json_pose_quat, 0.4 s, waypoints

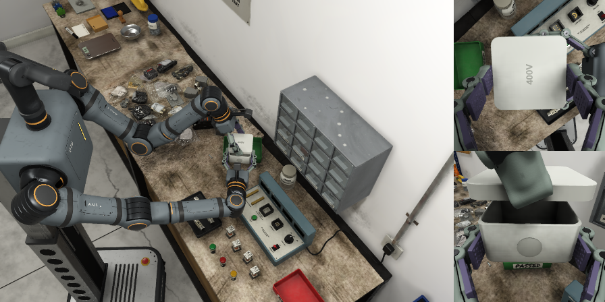R 634 142 297, 13 99 -2, 99 -13 -1, 81. L 633 144 356, 41 -6 -91, -12 -99 1, 84. Camera 568 -803 1524, 1 61 -79, 100 -3 -1
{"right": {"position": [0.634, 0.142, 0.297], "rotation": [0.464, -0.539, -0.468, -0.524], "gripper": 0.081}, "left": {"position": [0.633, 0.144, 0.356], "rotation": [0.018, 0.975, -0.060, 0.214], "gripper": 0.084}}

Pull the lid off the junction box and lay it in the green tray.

{"right": {"gripper": 0.066}, "left": {"position": [0.649, 0.201, 0.371], "rotation": [0.012, 0.971, 0.026, 0.239], "gripper": 0.071}}
